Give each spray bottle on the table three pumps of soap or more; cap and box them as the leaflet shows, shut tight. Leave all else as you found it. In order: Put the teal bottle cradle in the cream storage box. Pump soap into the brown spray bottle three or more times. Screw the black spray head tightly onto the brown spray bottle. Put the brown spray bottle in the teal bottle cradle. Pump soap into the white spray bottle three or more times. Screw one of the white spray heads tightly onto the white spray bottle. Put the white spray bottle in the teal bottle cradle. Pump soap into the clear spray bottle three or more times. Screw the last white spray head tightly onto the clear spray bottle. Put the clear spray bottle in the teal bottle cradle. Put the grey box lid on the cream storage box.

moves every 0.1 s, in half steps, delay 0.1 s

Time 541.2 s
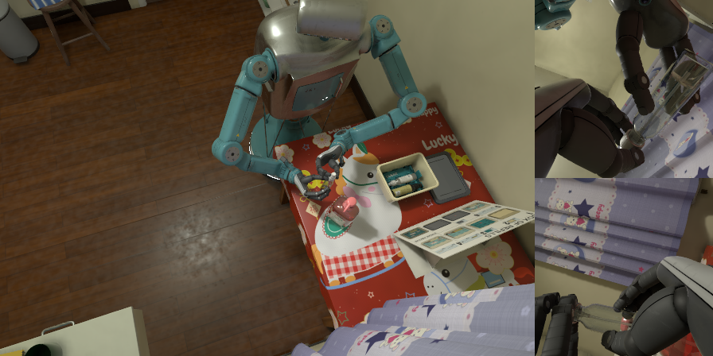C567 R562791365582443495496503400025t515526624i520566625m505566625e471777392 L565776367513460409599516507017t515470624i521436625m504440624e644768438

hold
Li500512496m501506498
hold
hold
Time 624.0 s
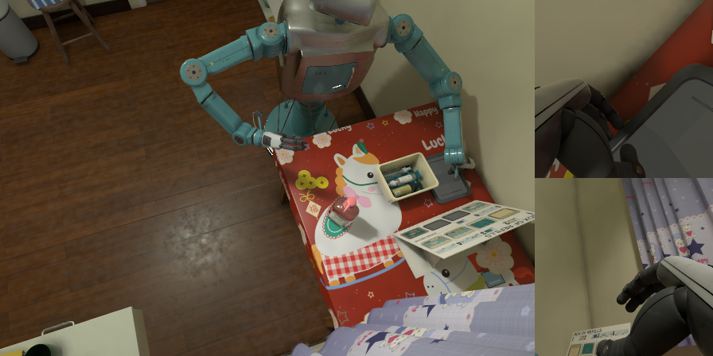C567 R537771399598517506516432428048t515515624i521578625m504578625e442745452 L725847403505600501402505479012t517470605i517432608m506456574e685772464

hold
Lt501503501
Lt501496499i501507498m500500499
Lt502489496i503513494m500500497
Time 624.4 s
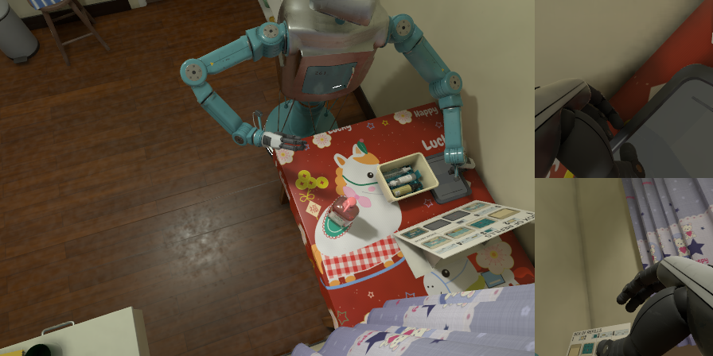C567 R537771399598517506516432428048t515515624i521578625m504578625e442745452 L725847403505600501402505479011t517470605i517432608m506456574e685772464

Lt502484493i503517491
Lt502487495i503514493m500500497
Lt502487495i502514494m500500497
Lm500500497
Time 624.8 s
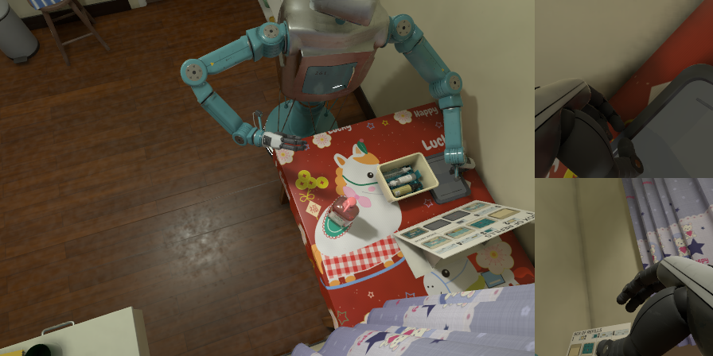C567 R537771399598517506516432428048t515515624i521578625m504578625e442745452 L725847403505600501402505479003t518465603i518437606m506456571e685773464

Li502515493m500500497
Lt502487494i503516492m500500497
hold
Lm500500497
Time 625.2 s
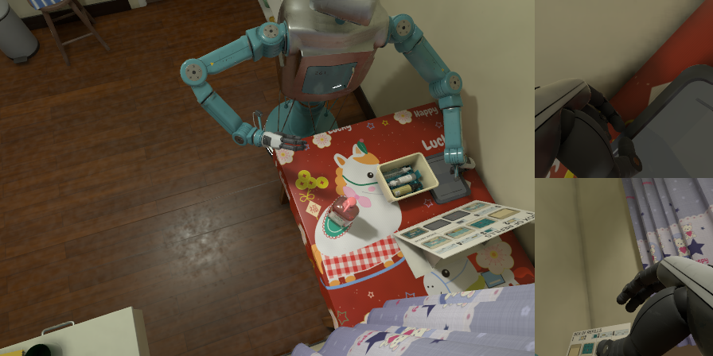C567 R537771399598517506516432428048t515515624i521578625m504578625e442745452 L725847403505600501402506479002t518464604i519437607m506456567e685772464

L502502502e504494499
L506494501m500500497e509488502
L513484503
L521474504
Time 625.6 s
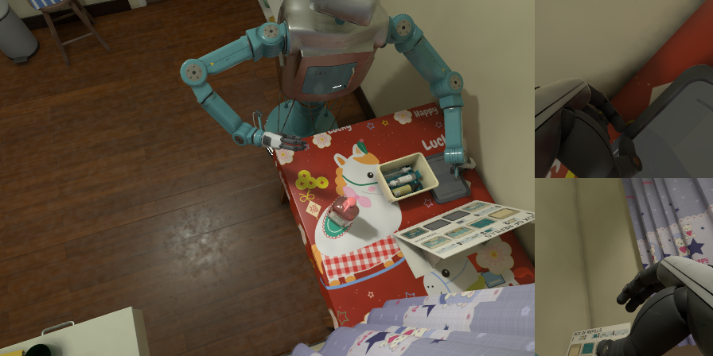C567 R537771399598517506516432428048t515515624i521578625m504578625e441745452 L725846403505600501402505479002t518464605i519438608m506456564e685771464

L523466503t502487492i503516490m500499499
L521458504
L519450502
L517446502
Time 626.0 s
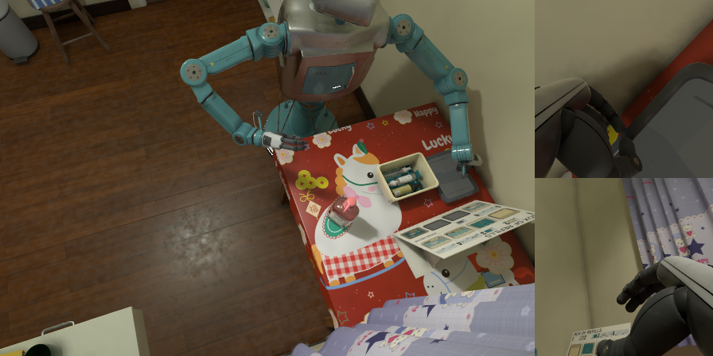C567 R537771399598517506516432428048t515515624i521578625m504578625e441745452 L730840404505600501402505479003t518464605i518438608m506455563e689768466

L513458501
L506478501
hold
hold
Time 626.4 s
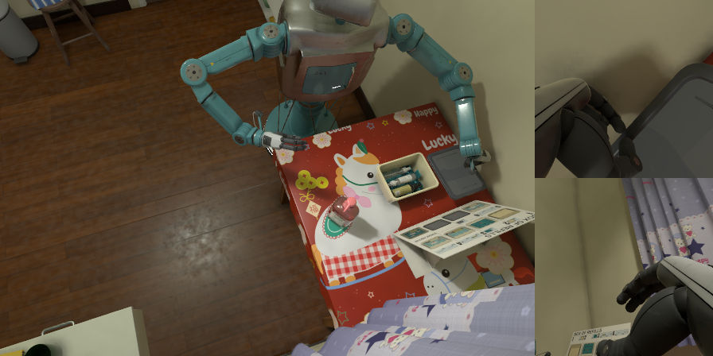C567 R537771399598517506516432428048t515515624i521578625m504578625e441745452 L732831404505600501402505479003t518464605i518438608m506455563e691764468

hold
L500468500
L498438498
L489430494500508500500
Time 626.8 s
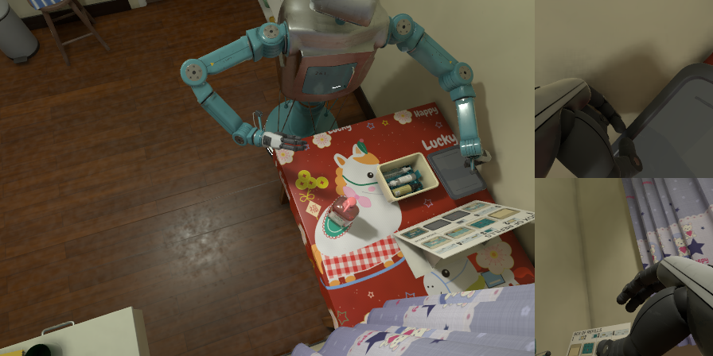C567 R537771399598517506516432428048t515515624i521578625m504578625e441745452 L732829404505600501402505479003t518464605i518438608m506455563e692764468

L475444487500518500500
L459464480500528500500
L449480474500534500500
L445492471500536502500e505490505
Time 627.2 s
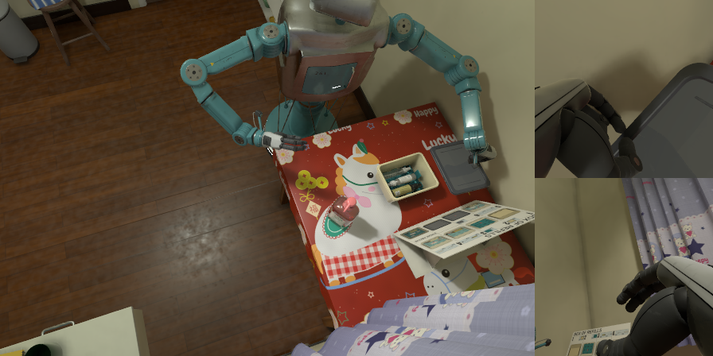C567 R537771399598517506516432428048t515515624i521578625m504578625e441745452 L727817402506600500401506491003t518464605i518438608m506455563e695759472

L445494473502536502500
L445492471500538500500
L443494471500538500500
L445494471500538500500
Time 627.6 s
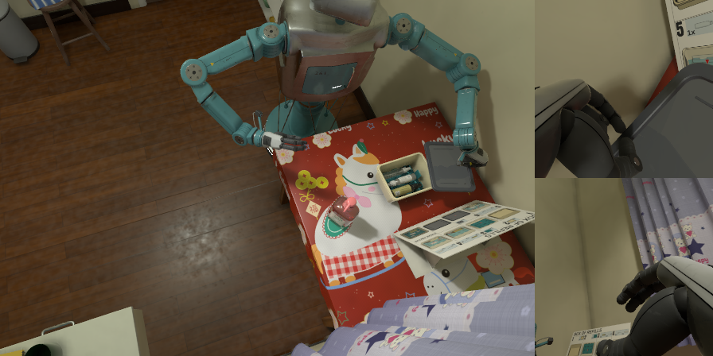C567 R537771399598517506516432428048t515515624i521578625m504578625e441745452 L716815396506600499402506518003t518464605i518438608m506455563e696758473

L445496471500538500500
L445496473500536502500
L443496473500536502500
L445496471500538500500
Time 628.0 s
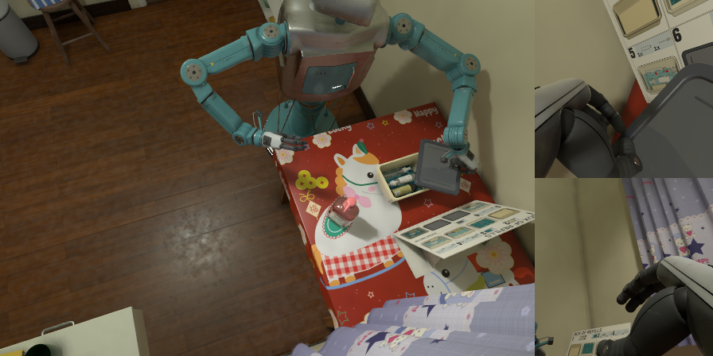C567 R537771399598517506516432428048t515515624i521578625m504578625e441745452 L704814390506600498410506544003t518464605i518438608m506455563e696758472

L445496471500538500500
L445498471500538500500
L445498471500536500500e496496489
L445498471500536500500t501487493
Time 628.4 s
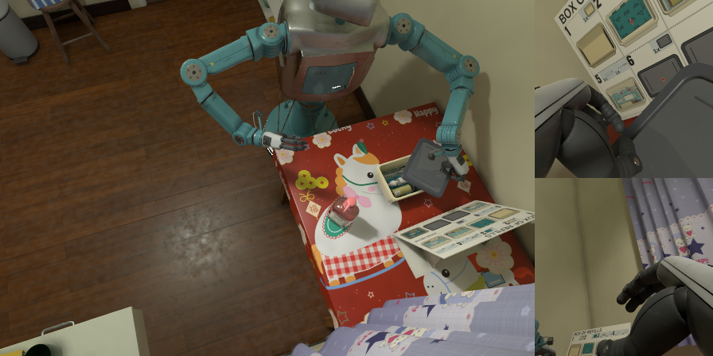C567 R537771399598517506516432428048t515515624i521578625m504578625e441745452 L692814384506600497426506567003t518464605i518438608m506455563e695759471

L445498471500538502500
L445500473500538502500
L447500473500538500500
L447500471500536500500
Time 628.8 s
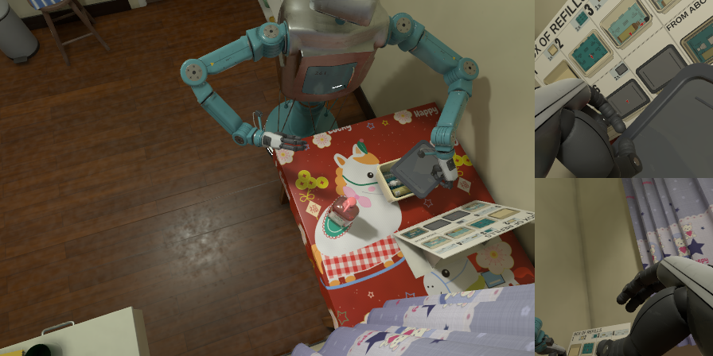C567 R537771399598517506516432428048t515515624i521578625m504578625e441745452 L680814378505600496446506584003t518464605i518438608m506455563e693759468

L447502471500536500500
L445502471500538500500
L449502474500536500500
L468500484500522502500
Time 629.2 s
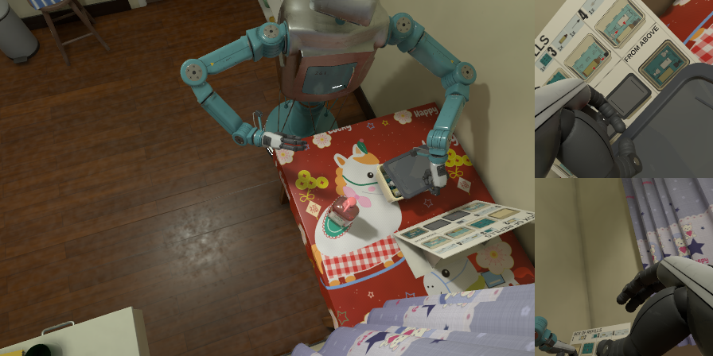C567 R537771399598517506516432428048t515515624i521578625m504578625e442745452 L669814371504600495471506596003t518464605i518438608m506455563e691760463

hold
L500500500
hold
hold
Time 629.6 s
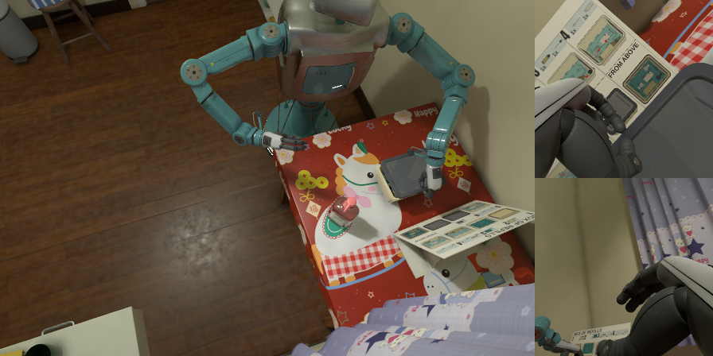C567 R537771399598517506516432428048t515515624i521578625m504578625e441745452 L665814369503600495481506598003t518464605i518438608m506455563e689760462

L500514502
L499530504502498498500
L499536506e495508497
L501534506502498498500
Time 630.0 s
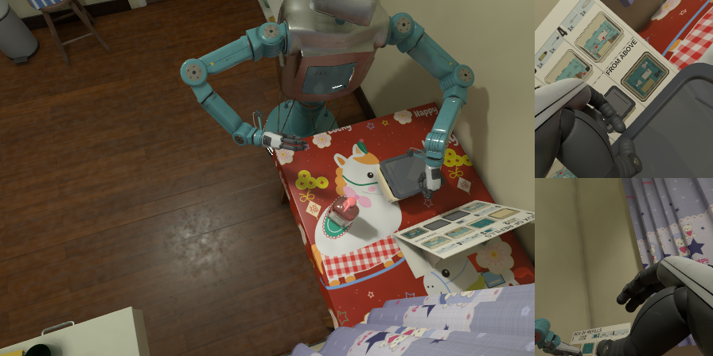C567 R537771399598517506516432428048t515515624i521578625m504578625e441745452 L665817370503600495480505598003t518464605i518438608m506455563e689762462

L503528503
L498526502502498500500
L498522500
L498520500
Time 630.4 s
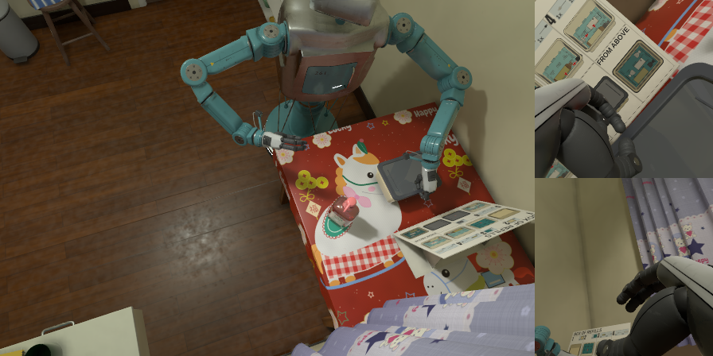C567 R537771399598517506516432428048t515515624i521578625m504578625e441745452 L665823371505600496479505598003t518464605i518438608m506455563e688763462

L500512500
hold
hold
L502502500500500500500t500490495i502512492
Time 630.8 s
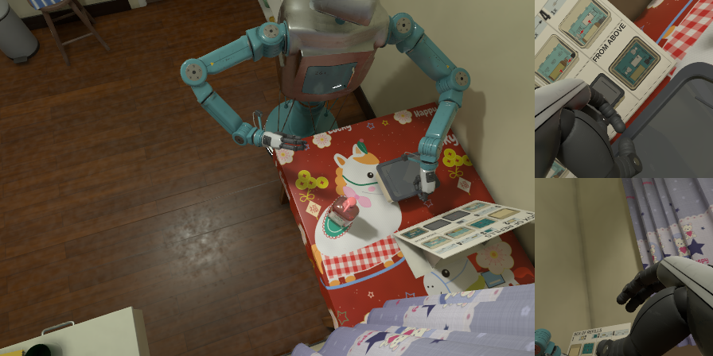C567 R537771399598517506516432428048t515515624i521578625m504578625e442745452 L665825370505600496479505598003t518464605i518438608m506455563e687764461

L502496502t500497499i501505498
L502494502t500501500i500499500
L500490500
L496476509t500502500i500497500
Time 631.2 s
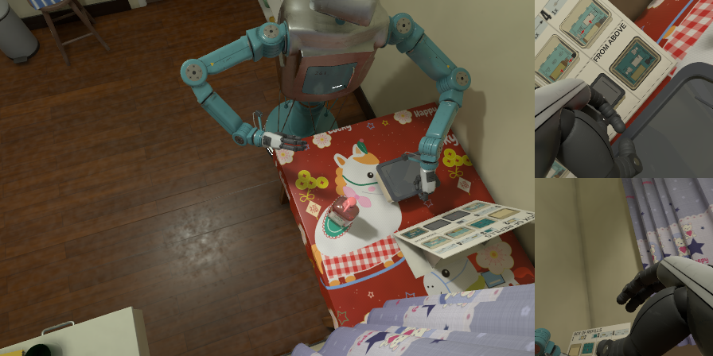C567 R537771399598517506516432428048t515515624i521578625m504578625e442745452 L665825371505600496478505598003t518465605i518438608m506455563e688764462

L491460522t500503501i500497500
L481458547t500503502
L475466565t500504501m500501504
L481480547m500501506
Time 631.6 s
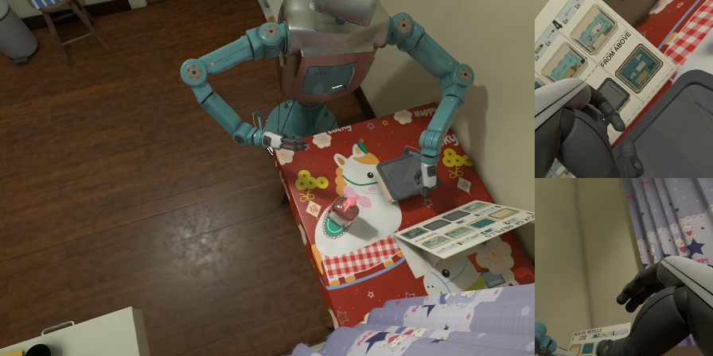C567 R537771399598517506516432428048t515515624i521578625m504578625e442745452 L663818376505600496479505598008t518468606i518435608m506455563e691762465

L492492518t500503500
Lm500500506
L500502500m500500506
hold
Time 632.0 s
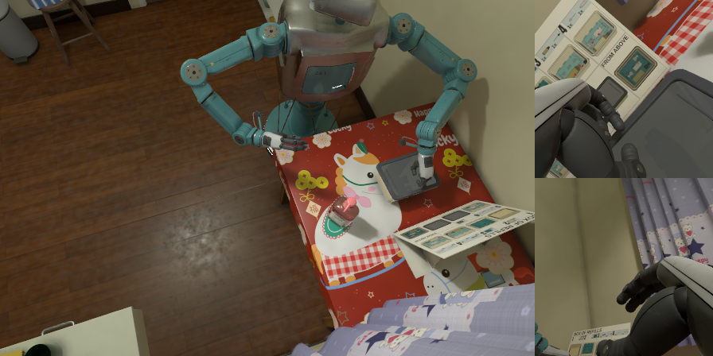C567 R537771399598517506516432428048t515515624i521578625m504578625e442745452 L661816382505600496478505598011t518471606i518434608m506456569e693761469

L497504505t500495500i500505500m500500503
L493512516
L491518524i500505500e506498511
L489520527i501505500
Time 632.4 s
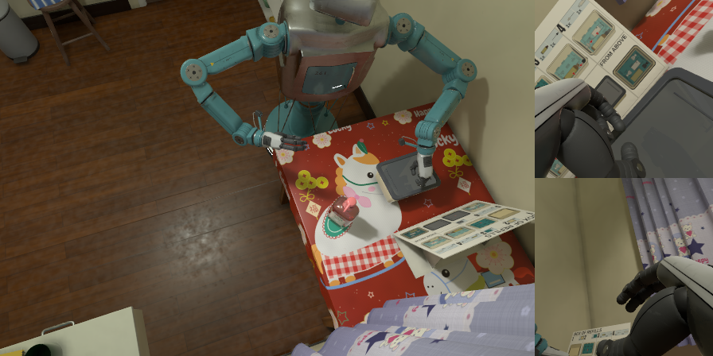C567 R537771399598517506516432428048t515515624i521578625m504578625e442745452 L660817383505600496479505598006t518468606i518438608m506456574e693761469

L489518525i501505500
L491522524t500499500i501505500
L494520520t500498500i500505500
L496520511t500497500i500505500
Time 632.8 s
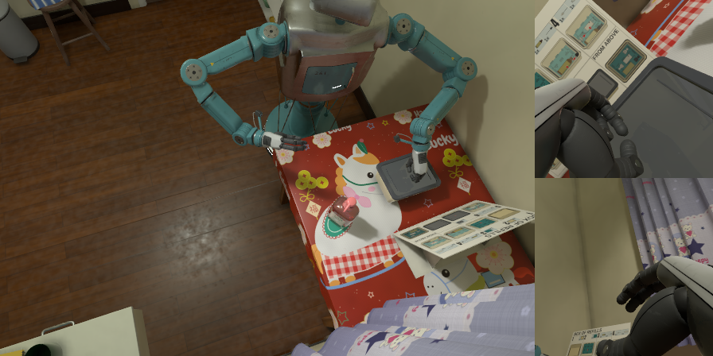C567 R537771399598517506516432428048t515515624i521578625m504578625e441745452 L658821389505600496478505598001t518466606i519443608m506456574e694762472

L499516504t500497500i500505500
L500514500t500497500
L501510496t500497500
L501508494t500496500
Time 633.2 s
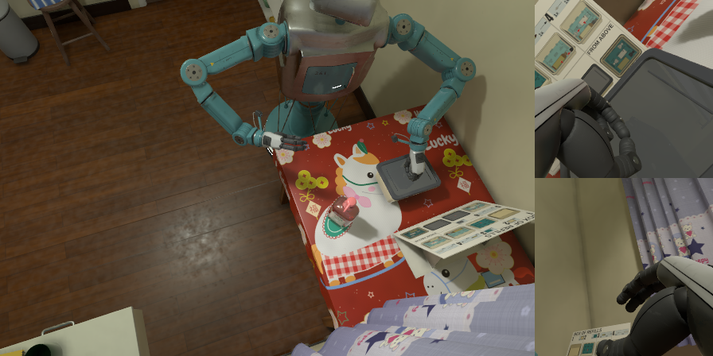C567 R537771399598517506516432428048t515515624i521578625m504578625e441745452 L658824390505600496478505598000t518463607i519448608m506456574e694763473

L501508494t500496500
L501508494t500495500
L501502496t500497498i501504498
L502502498t501490494i502510494m500500498
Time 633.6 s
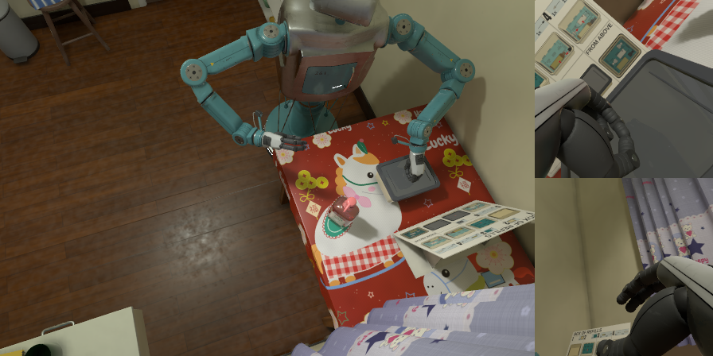C567 R537771399598517506516432428048t515515624i521578625m504578625e441745452 L658825389505600496479505598000t518460607i519449608m506456574e694763472

Lt503484489i504515489m500500497
Lt503483488i504516488m500500497
Lt503482488m500500497
L500502500m500500497
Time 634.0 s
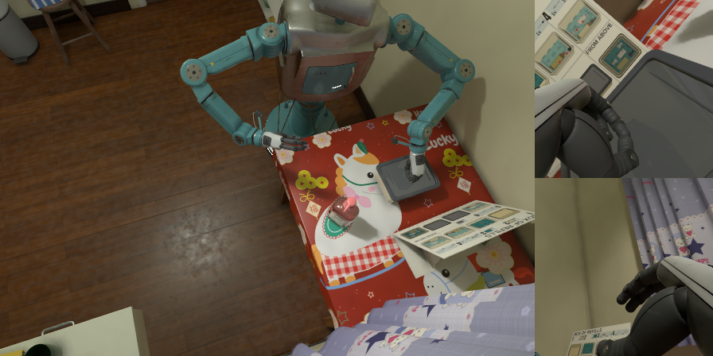C567 R537771399598517506516432428048t515515624i521578625m504578625e441745452 L658825388505600496479505598000t517459606i519450607m506456571e694763472

L500506500m500500497
L500512500m500500497
L500516500m500500497
L500522500m500500497
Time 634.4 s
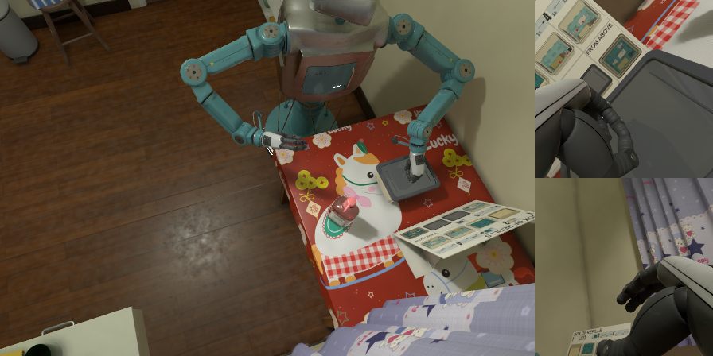C567 R537771399598517506516432428048t515515624i521578625m504578625e441745452 L658826388505600496479505598000t517459606i519450607m506456568e694764472

L500528500m500500497
L500532500m500500497
Lm500499498
Lt503482489
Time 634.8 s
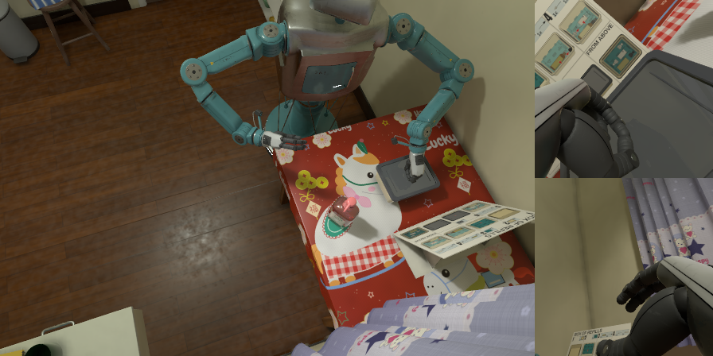C567 R537771400598517506516432428048t515515624i521578625m504578625e442745452 L658826388504600494479506597000t517460606i519450607m507456564e693764472

Lm500499499
hold
hold
L500538502
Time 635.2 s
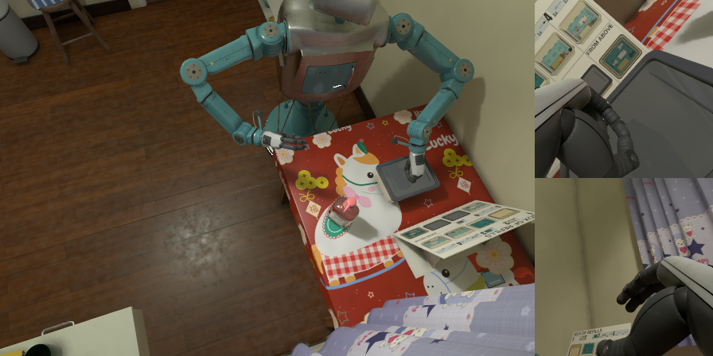C567 R537771400598517506516432428048t515515624i521578625m504578625e442745452 L658826388504600494479506597000t517460605i520450606m507455563e693764472

L500544502
L500544502i503515490
L501504496500500500500
hold
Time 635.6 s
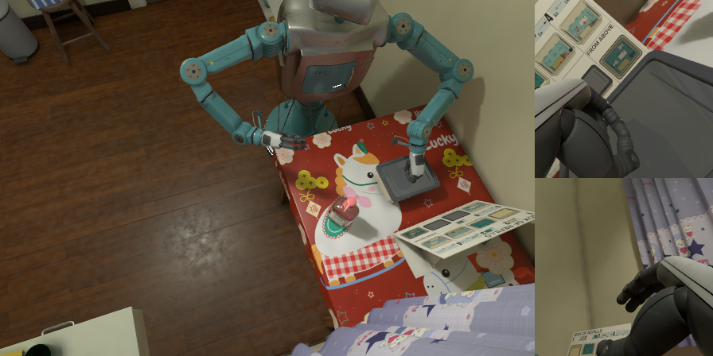C567 R537771400598517506516432428048t515515624i521578625m504578625e442745452 L658826388504600494479507597000t517461605i520450606m507455563e693764472

L501506496
hold
L500508500502500500500
hold
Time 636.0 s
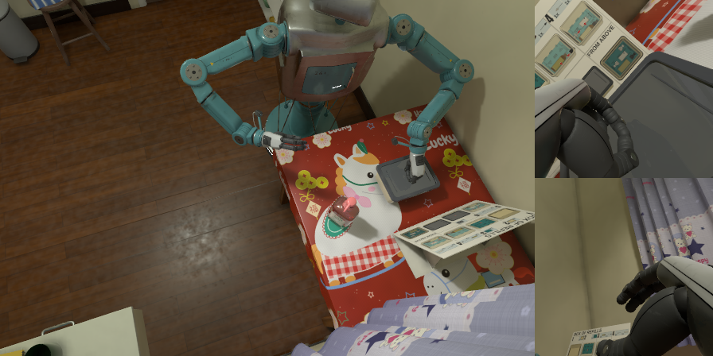C567 R537771399598517506516432428048t515515624i521578625m504578625e441745452 L658826387504600493479507597000t517459606i520450607m507455563e693764472

hold
hold
L502508502
L502494502t503484490i503513490m500500501
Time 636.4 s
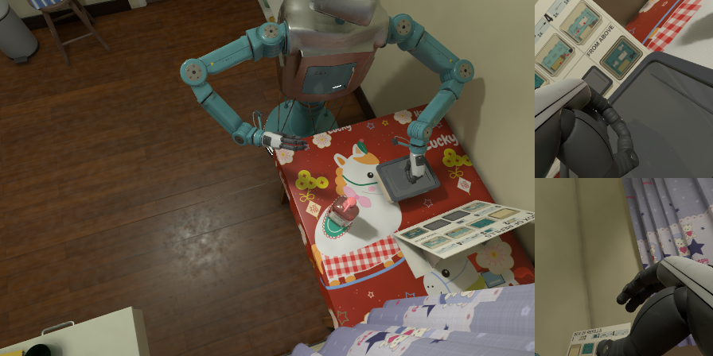C567 R537771399598517506516432428048t515515624i521578625m504578625e441745452 L658826387504600494479507597000t517459606i520450607m507455563e693764472

L500464502t501494496i500502496m500501504
L494430499498500498500t500513500i498484500m500501508
L481414498492500493500t499521501i497477501m500501509
L465416497487500488500i497478502
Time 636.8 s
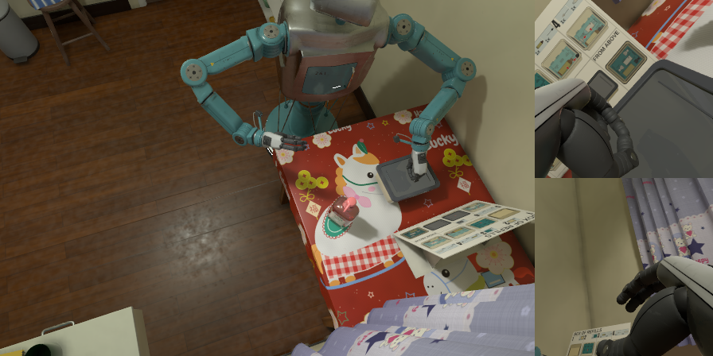C567 R537771399598517506516432428048t515515624i521578625m504578625e441745452 L658819388505600494479507597000t517460605i519447606m507456566e695762472

L450420496480500482500m500500505e489490470
L440426499475500479500t500505500
L435438504475500479500
L430460509475500479500
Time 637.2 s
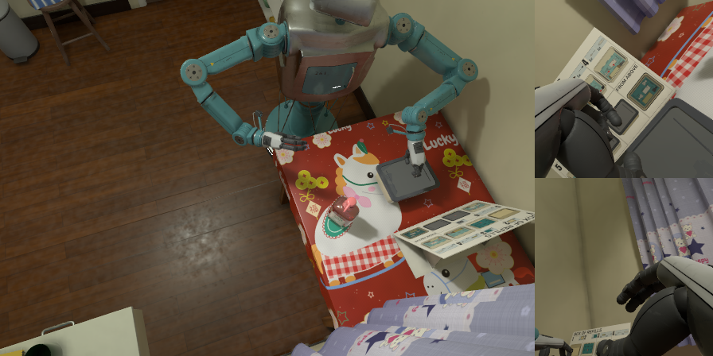C567 R537771399598517506516432428048t515515624i521578625m504578625e441745452 L648801387516597480481523595024t516480607i516426608m507456574e693760467

L420488509473500479500
L424506510478500484500
L456508505488500492500
hold
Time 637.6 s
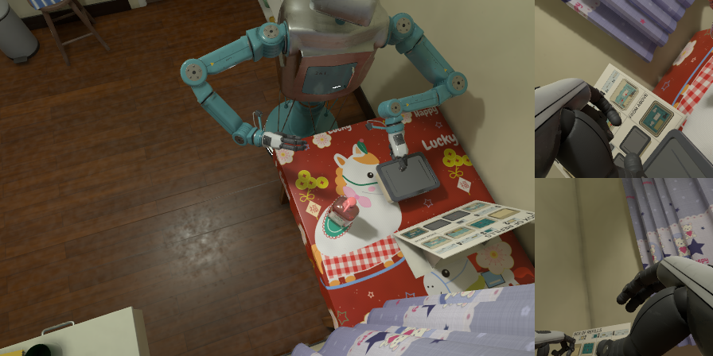C567 R537771399598517506516432428048t515515624i521578625m504578625e441745452 L633796388529588463485542589025t517481607i516425608m507456574e683767457

hold
L500502500
hold
hold
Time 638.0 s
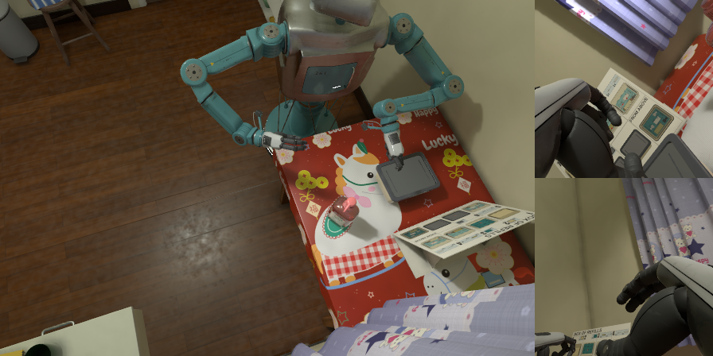C567 R537771399598517506516432428048t515515624i521578625m504578625e441745452 L632797388530588462485544589025t517481607i516425608m507456574e682768456

L500502500
hold
L500502500
hold
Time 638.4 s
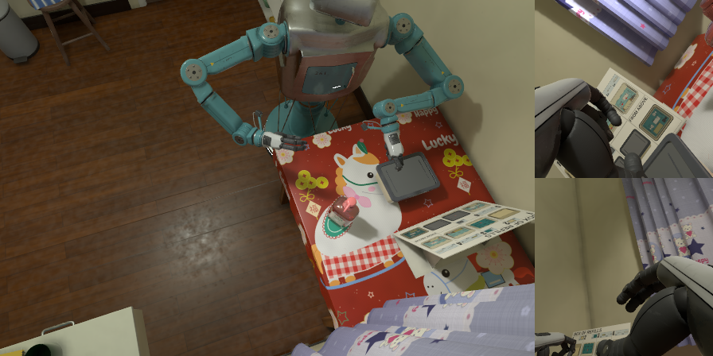C567 R537771399598517506516432428048t515515624i521578625m504578625e441745452 L632797388530588462485544589025t517481607i516425608m507456574e682768456

hold
hold
hold
hold
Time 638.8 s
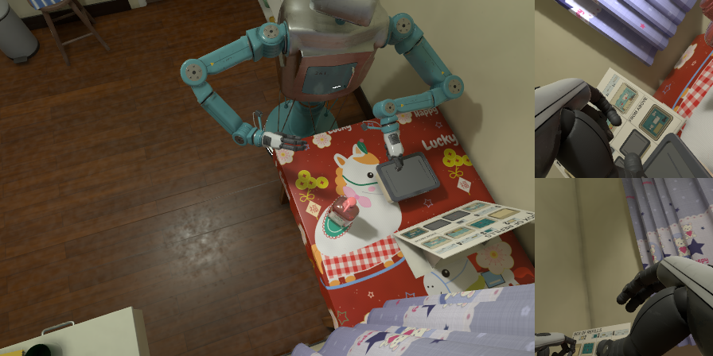C567 R537771399598517506516432428048t515515624i521578625m504578625e441745452 L632797388530588462485544589025t517481607i516425608m507456574e682768456

hold
hold
hold
hold
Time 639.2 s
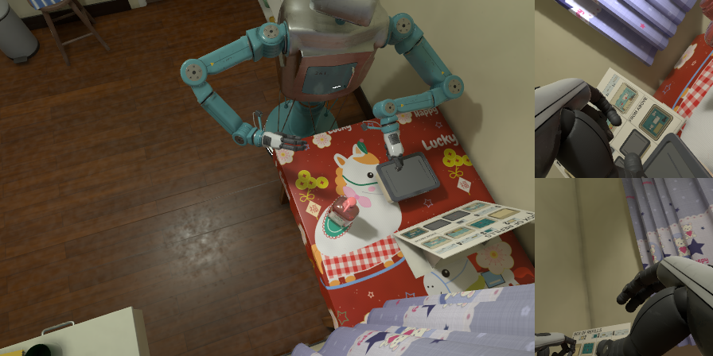C567 R537771399598517506516432428048t515515624i521578625m504578625e441745452 L632797388530588462485544589025t517481607i516425608m507456574e682768456

hold
hold
hold
hold
